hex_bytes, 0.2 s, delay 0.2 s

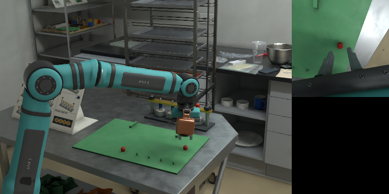R 141 729 1494, 0 100 0, 100 0 -5, 34. Camera 799, -1 35 94, 100 3 0

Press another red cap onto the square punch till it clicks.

8067FF8837F17F3801B11
